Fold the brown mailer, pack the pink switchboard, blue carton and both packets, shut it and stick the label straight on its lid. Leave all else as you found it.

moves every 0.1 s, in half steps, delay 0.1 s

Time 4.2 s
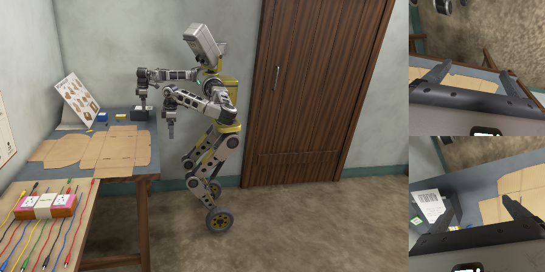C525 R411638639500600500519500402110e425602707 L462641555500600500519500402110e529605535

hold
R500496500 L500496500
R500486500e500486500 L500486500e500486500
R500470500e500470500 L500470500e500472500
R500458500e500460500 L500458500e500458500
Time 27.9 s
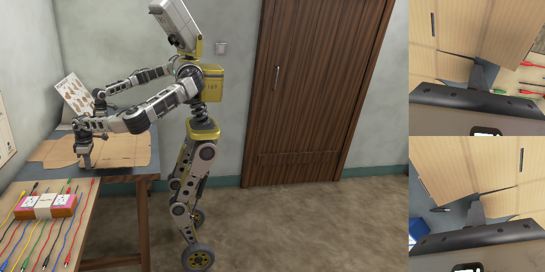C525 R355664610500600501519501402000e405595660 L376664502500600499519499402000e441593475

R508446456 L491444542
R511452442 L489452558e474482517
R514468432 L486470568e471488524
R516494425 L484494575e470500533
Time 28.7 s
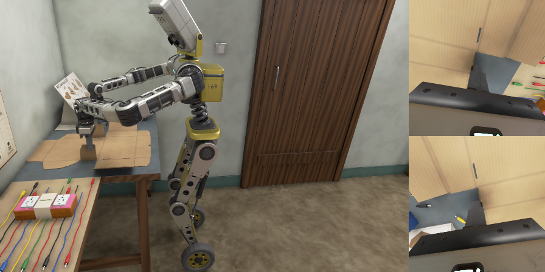C525 R360652588500600500519500402000e401592647 L372652524500600500519500402000e431590484

R509546451 L491546549
R506556465 L492556535
R504550477500496500500 L496550523500506500500
R503490490500480500500 L498502512500528500500
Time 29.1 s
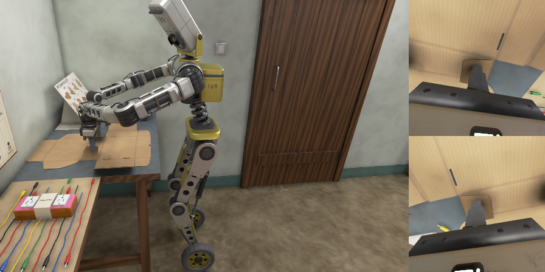C525 R362662577500600500519500402000e402596636 L370662535500600500519500402000e427595494

R502424499498462501500e484460519 L499446503500552500500
R504410505498460501500 L501420497500564500500
R517432504500462500500 L504424499500564500500
R552468505502460499500 L501454497500540500500
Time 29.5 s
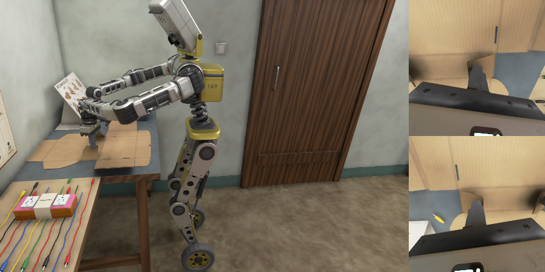C525 R362652576500600500540500409000e400591638 L370654537500600500486500401000e426591493

R587496509502454499500 L503484501502516499500e498486494
R606512508500452500500 L517500517500528500500e499492496
R611516508500452500500 L537504535500552500540
R611516510501452497500 L550512545500562500540
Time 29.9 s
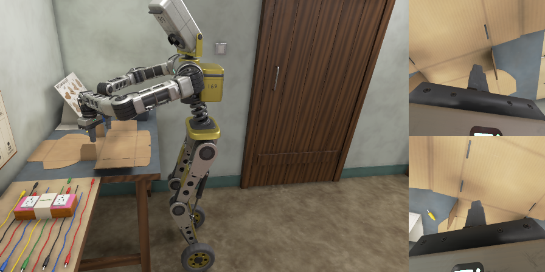C525 R379649577499600500569500427000e401591646 L372649538500600500460500408000e426587491

R611516510501452497500e509510522 L554522550500564500540
R611516508499452498500e506506515 L551534549500566500539
R611516508499452498500e507514506 L544544541500566500500
R611516508502452499500e507520497 L528562528499564498500
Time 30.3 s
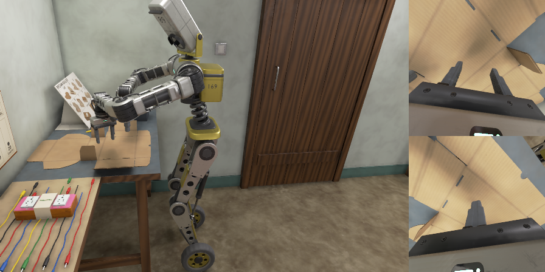C525 R403652579500600500590500457000e403594652 L383653548499600500421499438078e427590491

R611516508502452499500e506520487 L514576514499558498500
R604520506499452498500e505520481 L504562505500542500500
R591528507499454498500 L503538501502526499500
R558546505500458500500 L502520499500512500500
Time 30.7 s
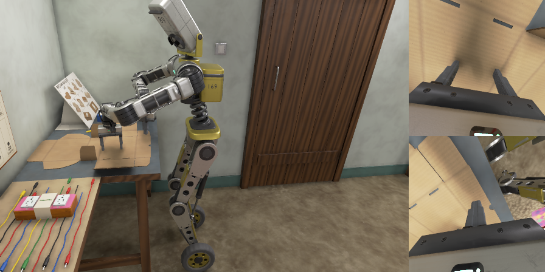C525 R427656581500600500600500493000e404598650 L387667552500600500403500476078e427595495

R524560501500464500500
R504542499502478499500
R500514500
R500500500499500498500
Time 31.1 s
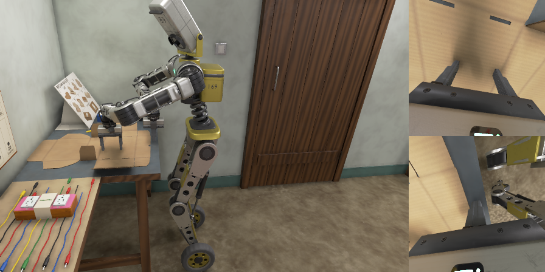C525 R435666582499600500598501519000e406603647 L386667552500600500402500481078e427595495

R498500501
R497500499
R497502499
R495510498
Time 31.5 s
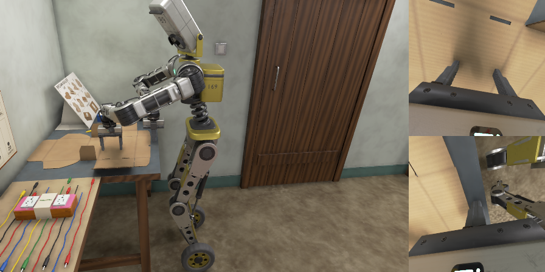C525 R436666582500600500598500519000e406603647 L386667552500600500402500481078e427595495

R490518497
R483512496500502500500
R476504494
R474496493 L503520497
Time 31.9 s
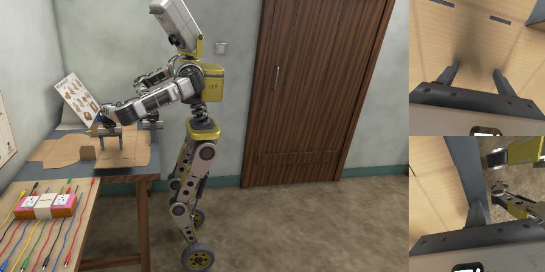C525 R435667582501600500598499519000e406603647 L386667552500600500402500481078e427595495

R483484496
R486472497
R483466496
R481468497
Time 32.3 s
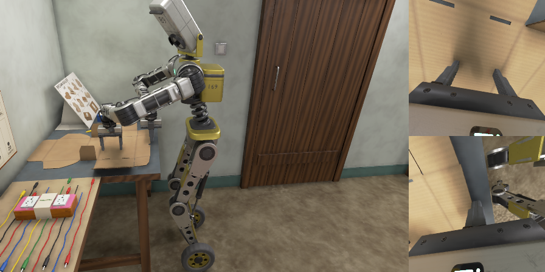C525 R432665581501600500598499518000e405601647 L386667552500600500402500481078e427595495

R483476496
R501510497 L503520497
R518544502
R513542501
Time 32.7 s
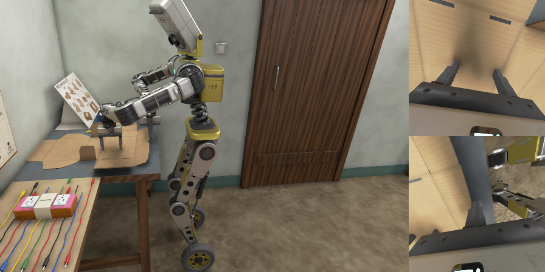C525 R432662581501600500598499518000e404600647 L386667552500600500402500481078e427595495

R500518500
R488490496
R481466497
R474448495e483464500
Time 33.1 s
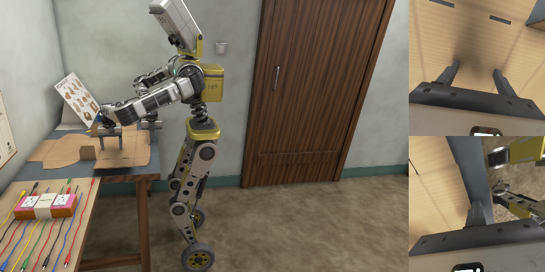C525 R433666581500600500598500518000e406603647 L386667552500600500402500481078e427595495

R461440494499500503500
R444446490498500512500
R431462489496502523500
R421482486493502537500
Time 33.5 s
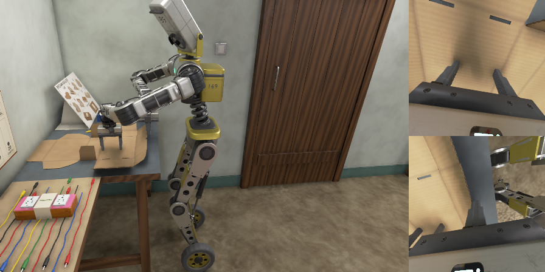C525 R428654580499600500598501519000e402595647 L386667552500600500402500481078e427595495

R419502485492502544500
R428516487492500546500
R434520490492500546500
R436530491494502535500
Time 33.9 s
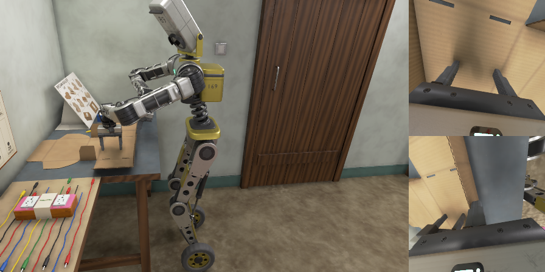C525 R413653577471595494594530518000e401592646 L386667552500600500402500481078e427595495

R441540491495502521500
R462532496
R485516500501500502500
hold
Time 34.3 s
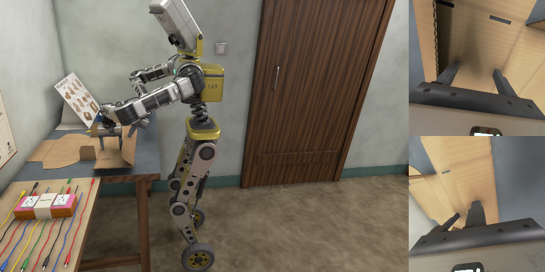C525 R403658575454588491587547516000e402594646 L386667552500600500402500481078e427595495

R494508502
hold
hold
hold
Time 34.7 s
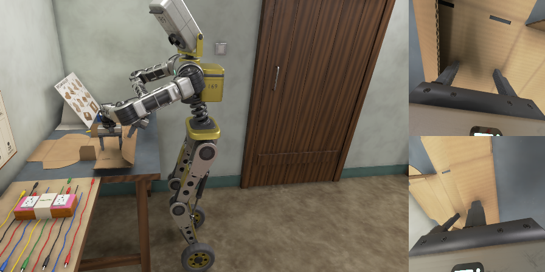C525 R402658575454588491587547516000e402594646 L386667552500600500402500481078e427595495

R527482509503500486500e494486502
R560462515507500469500
R570470515509500458500
R568488514510500453500
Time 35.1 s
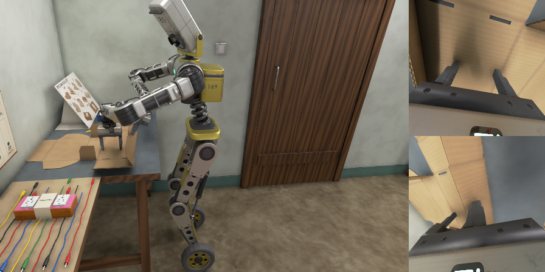C525 R409654577464593493591537517000e401592646 L386667552500600500402500481078e427595495

R568510519508500456500
R559522530506500461500
R531524557505500474500
R502520581502500488500
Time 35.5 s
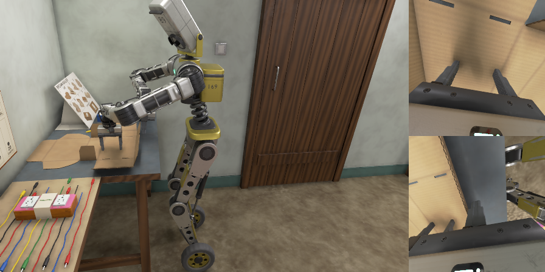C525 R423655581495600499598506519000e402594650 L386667552500600500402500481078e427595495

R485518594500500496500
R479516594
R477514593e546470594
R474512588e546464583
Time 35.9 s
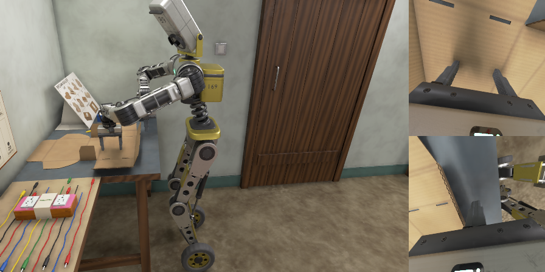C525 R422658601500600500598500519000e409591671 L386667552500600500402500481078e427595495

R451508556
R424502519
R415500491
R416500473
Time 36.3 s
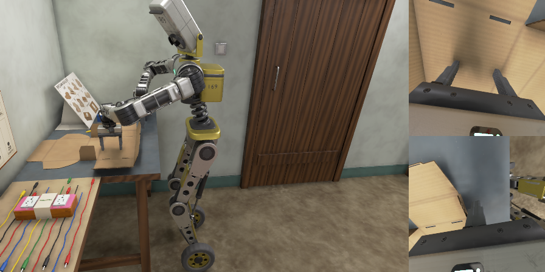C525 R411660613500600500598500519000e415585682 L386667552500600500402500481078e427595495

R430502452
R446500433
R469500422
R495500416
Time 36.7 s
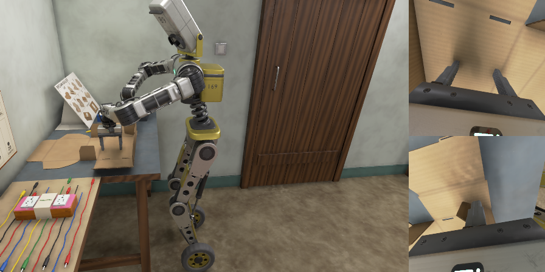C525 R396660603500600500598500519000e408586672 L386667552500600500402500481078e427595495

R522504420e474514429
R543506429e481514436
R560514451e491516454 L503520497500500500500
R562518467e498522468 L505514496500498500500
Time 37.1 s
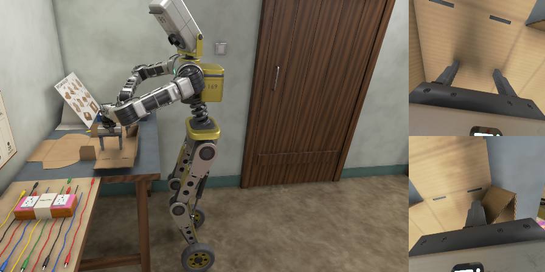C525 R400660586500600500598500519000e402589657 L386667552500600500402500481078e427595495

R507508469 L505484491500482500500
R445498464500500500540 L510454483500464500500
R414492463500500500540 L526450462500454500500
R420496465500500500540 L548472436500452500460
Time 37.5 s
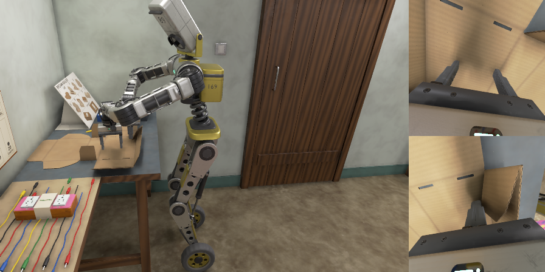C525 R401662579500600500598500519013e401591649 L387662551500600500405500468078e428593492

R443514475500500500538 L560488423500452500460e555490420
R471530488 L563494419500454500460e564488421
R490536497 L563496419499454498462e568488428
R497534499 L564498421499454498500
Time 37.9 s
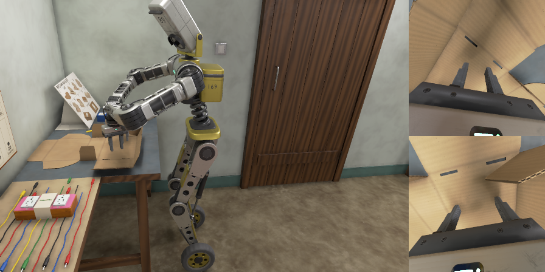C525 R389665573501600501598499519078e400592642 L399658535499600500423500437027e439591475

R500522500 L564498421499454498500
L561498420500454500500
L562500422500454500500
L565500431499454498500
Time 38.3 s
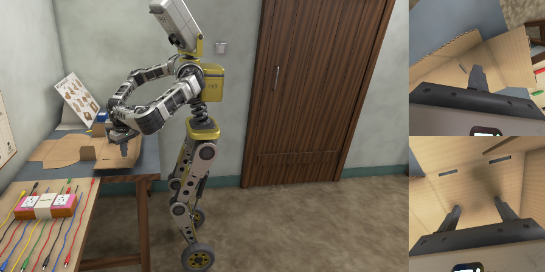C525 R388667573500600500598500519078e401593641 L414657518499600500450500414000e457588462

L574504458499454498500
L582512489501456497500
L571514517502458499500
L551512538500458500500
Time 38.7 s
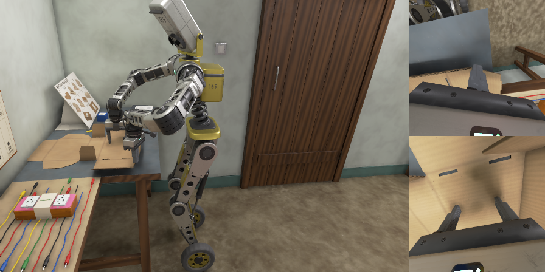C525 R388667573500600500598500519078e401593641 L430658509500600500483500402000e474584454

L521510565499456498500e458534519
L497508581499458498500
L490502556500474500500
L494502517500490500500
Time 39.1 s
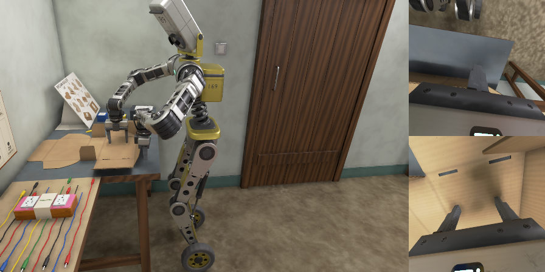C525 R388667573500600500598500519078e400593641 L437660521500600500515500401000e468590458

hold
hold
hold
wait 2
L497502497
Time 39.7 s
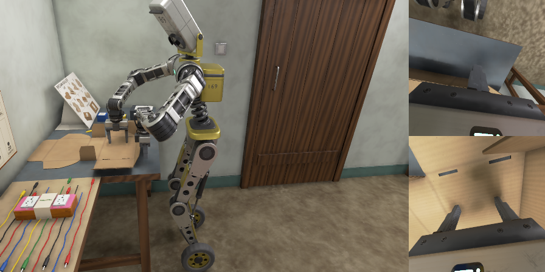C525 R388667573500600500598500519078e400593641 L436660524499600500519500402000e466592459

hold
hold
hold
L466500479502502499500
L433500462
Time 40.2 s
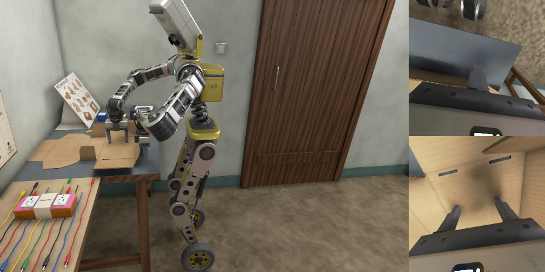C525 R388667573500600500598500519078e400593641 L436660523499600500519500402000e466592459

L417500470500502500500
L415502491
L417502518
L424500541e430514541
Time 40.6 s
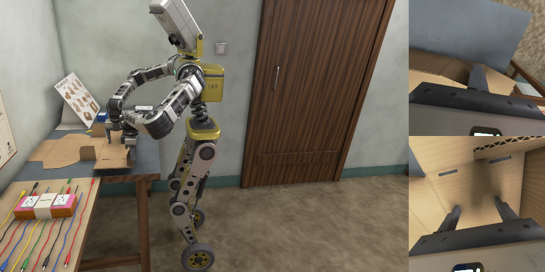C525 R388667573500600500598500519078e400593641 L420660518500600500517500402000e461591461

L443500561500500500500
L463500575
L491502581
L514506580
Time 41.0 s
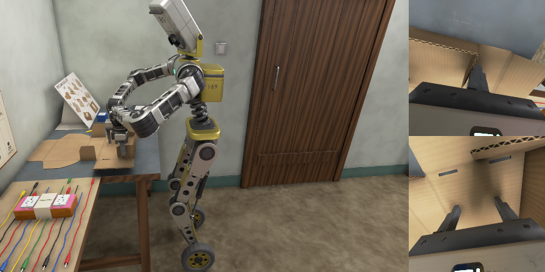C525 R388667573500600500598500519078e400593641 L408660531500600500517500401000e447595471

L541516570
L548518550
L510506498
L465492449
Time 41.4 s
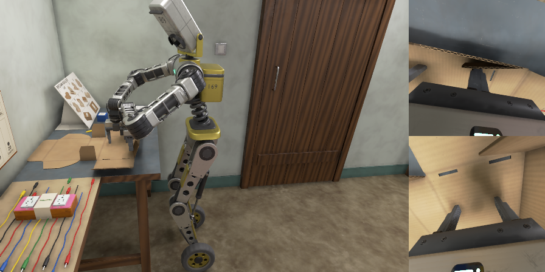C525 R388667573500600500598500519078e400593641 L414662545500600500517500402000e442601479

L442486428e513464467
L435482429500500500540
L428476442500500500540
L420472456500500500540
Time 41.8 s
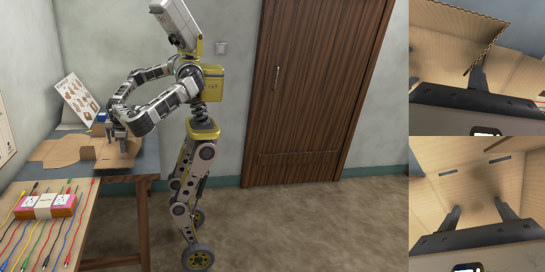C525 R388667573500600500598500519078e401593641 L404659533500600500517500402000e444595473

L414474467500500500516
L410478473
L408486478
L405494482
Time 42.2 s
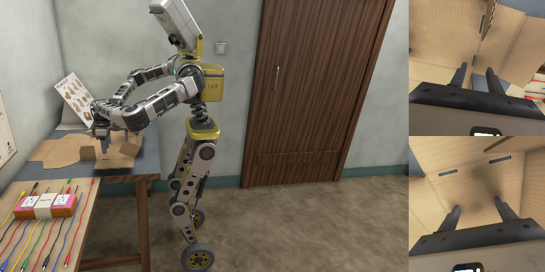C525 R388667573500600500598500519078e400593641 L386653525500600500517500402044e439591476

L405500484
L411502486500500500460e454488557
L443502497500500500460e467488541
L478502509498500501474
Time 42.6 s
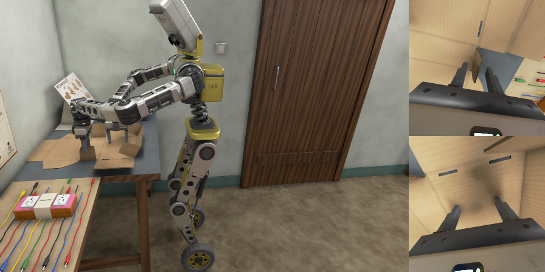C525 R388667573500600500598500519078e400593641 L366652521501600501517500402026e429589487

L495504504
hold
hold
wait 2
L495504498499500503506
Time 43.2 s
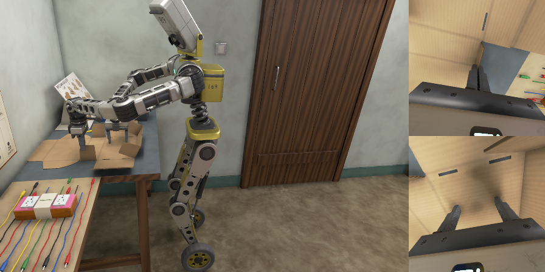C525 R388667573500600500598500519078e400593641 L364652523501600500517500401002e427588490

L499502498
L513492501497500510500
L532482505498500516500
L548480507498500516500
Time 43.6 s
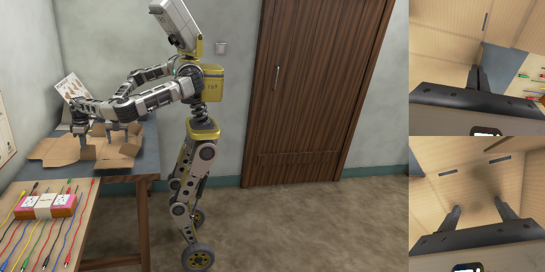C525 R388667573500600500598500519078e400593641 L366651523495600499517500401003e428588487

R501520502500500500500 L553486509499500513500
L556494512498502512500
R498520505 L557502514498502512500
L559514513498502512506
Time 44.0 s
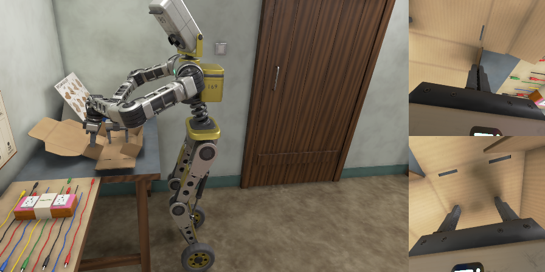C525 R389667572500600500598500520078e400593641 L376648524480598496518500402003e437588476

L557524514500504511500
L555536513499504509500
L552544512497504510500
L547552511498502512500e526520490
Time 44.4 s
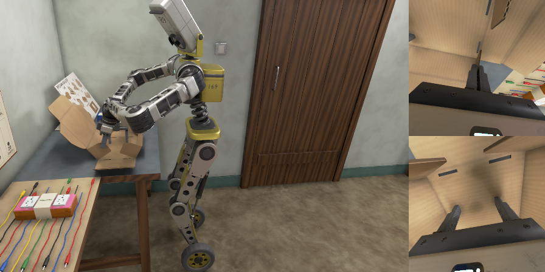C525 R389667572500600500598500520078e400593641 L387650526468595494518500402003e444591471

R500512506 L539556511500502511500
R505474513 L522542506500502504500
R512426519500504500500
R516394518e487444533
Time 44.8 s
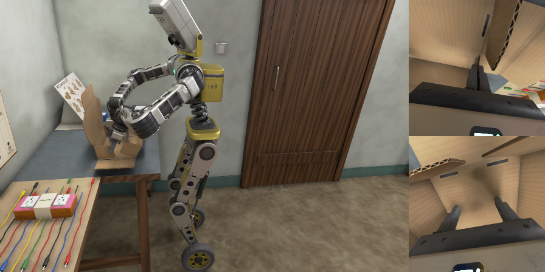C525 R390662574500600500598500519078e400592643 L393657527460592493518500402003e449595469

R519396521500502500500
R519418531502502499500
R518446547
R524472572
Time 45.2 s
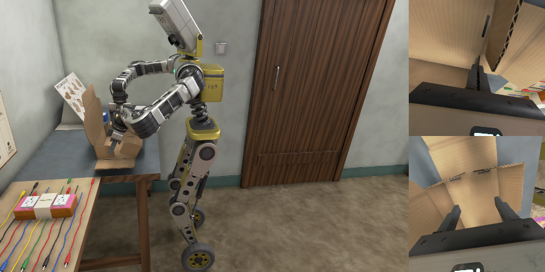C525 R394642580499600500598501518078e399581651 L393657527461592493518500402003e449595469

R528490588 L500510500501500497506
R519510565
R505524530
R485526506
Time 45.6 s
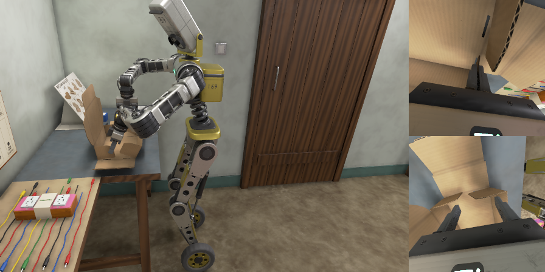C525 R398641595500600500598500517078e403580666 L393657528461592493518500402003e449595469

R466520496
R458520493
R460522492
R463526493
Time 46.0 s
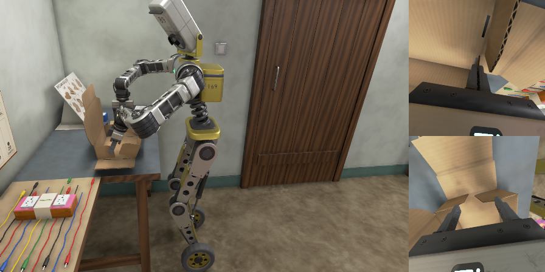C525 R391645594500600500598500517078e403581665 L393657527461592493518500402003e449595469

R467530494500500500497
R485528484e494508479
R502528473e492508475
R507532469
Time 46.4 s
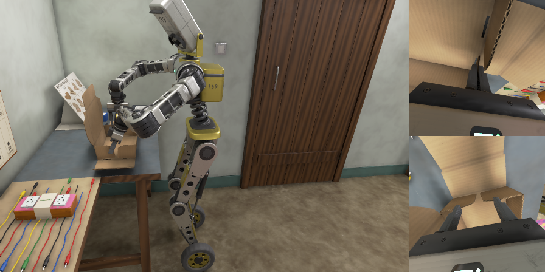C525 R386648591499600500598501518073e402582662 L393658527461592493518500402003e449595469

R509534475
R508532488
R508530499
hold
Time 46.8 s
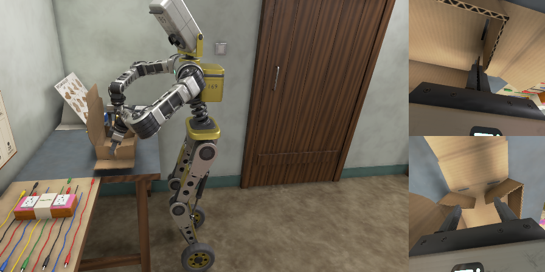C525 R387649586497600499598503517074e400583656 L394659527461592493517500402003e449595469

hold
L496500501500500500523
hold
hold
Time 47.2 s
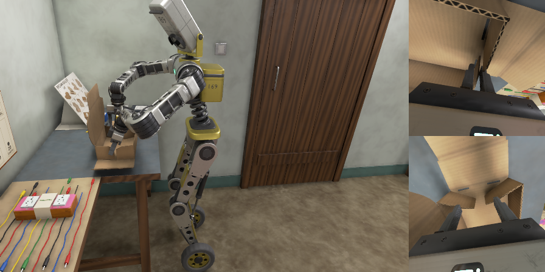C525 R387649585497600499598503517074e400583656 L393658528461592493518500402026e449595469

L500502500
L500494500
L504450500
L509408496
